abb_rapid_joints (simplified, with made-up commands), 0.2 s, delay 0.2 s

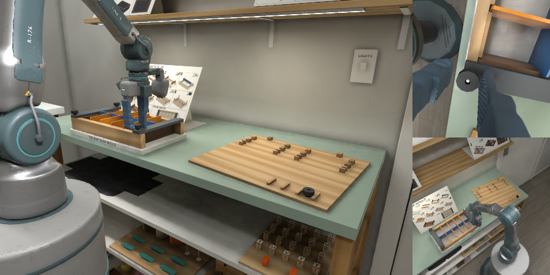R joints 8 7 125 0 48 101, 420 -57 99, 0 -1 -100, 95 -32 0, 38. Torso joints 104. Base. Camera -398 -600 359, 89 34 -30, 35 -94 1
MoveAbsJ [8.1,6.8,125.1,-0.5,48.2,100.7], v10, fine, tool0;
g_MoveTo 37.8;
Set_torso [104.1];
Set_base [0.0,0.0,0.0];

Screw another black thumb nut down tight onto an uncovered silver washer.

MoveAbsJ [6.3,5.9,126.0,0.0,47.7,49.8], v50, fine, tool0;
Set_base [0.0,0.1,0.0];
